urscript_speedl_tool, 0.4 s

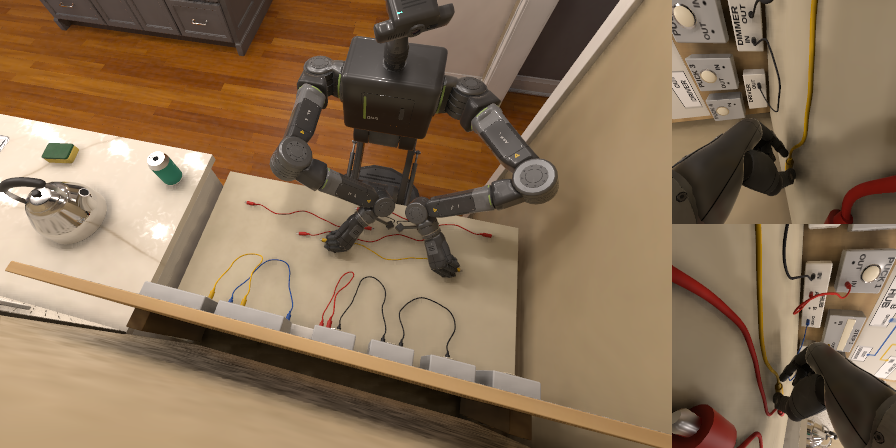R -66 1002 386, -78 61 14, -24 -8 -97, 8, tips 13 31 124, 15 64 126, 6 43 74, -10 40 66, -21 40 59. L 325 1001 289, 75 62 -23, 24 8 97, 9, tips 14 -30 124, 15 -64 125, 6 -44 74, -10 -40 66, -21 -39 60. Base. Camera 1013, -4 91 41, 100 4 0

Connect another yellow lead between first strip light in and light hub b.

speedl(in_tool([0.001, -0.002, 0.002, 0.00, 0.00, 0.00]), a=5) # right
rq_move(230) # right
set_thumb([0.003, -0.003, 0.004]) # right
set_index([0.000, 0.000, 0.000]) # right
set_middle([0.000, 0.000, 0.000]) # right
set_ring([0.000, 0.000, 0.000]) # right
set_little([0.000, 0.000, 0.000]) # right
speedl(in_tool([0.005, 0.001, 0.002, 0.00, 0.00, 0.00]), a=5) # left
rq_move(229) # left
set_thumb([0.002, 0.003, -0.002]) # left
set_index([0.000, 0.000, 0.000]) # left
set_middle([0.000, 0.000, 0.000]) # left
set_ring([0.000, 0.000, 0.000]) # left
set_little([0.000, 0.000, 0.000]) # left
set_base([0.000, 0.000, 0.000])
